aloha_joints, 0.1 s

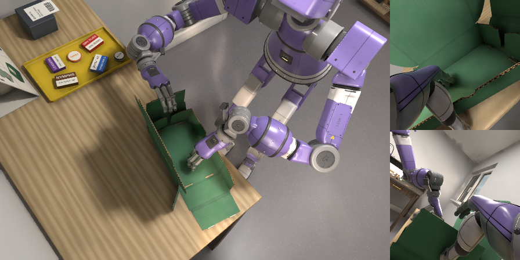R joints 30 45 2 102 118 -64 -71, 454 -198 134, 25 62 -74, 27 69 67, 84, tips 15 -3 124, 21 96 125, 4 96 125, -13 96 122. L joints 71 25 -67 111 25 -82 51, 462 -7 22, -8 3 -100, -94 34 9, 96, tips 16 8 122, 21 -106 124, 4 -108 125, -13 -107 122. Torso joints 406. Base. Camera 1014 217 1201, -45 -23 -87, -64 76 13
[1.237, 0.441, -1.167, 1.939, 0.437, -1.437, 0.889, 1.00, 0.016, 0.008, 0.122, 0.021, -0.106, 0.124, 0.004, -0.108, 0.125, -0.013, -0.107, 0.122, 0.522, 0.787, 0.031, 1.788, 2.056, -1.124, -1.240, 0.88, 0.015, -0.003, 0.124, 0.021, 0.096, 0.125, 0.004, 0.096, 0.125, -0.013, 0.096, 0.122, 0.406, 0.000, 0.000, 0.000]

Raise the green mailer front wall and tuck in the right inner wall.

[1.238, 0.431, -1.169, 1.900, 0.474, -1.438, 0.871, 1.00, 0.016, 0.008, 0.122, 0.021, -0.106, 0.124, 0.005, -0.107, 0.126, -0.013, -0.106, 0.122, 0.614, 0.796, -0.077, 1.836, 1.981, -1.046, -1.131, 0.84, 0.015, 0.000, 0.124, 0.021, 0.096, 0.125, 0.004, 0.096, 0.125, -0.013, 0.097, 0.122, 0.406, 0.000, 0.000, 0.000]
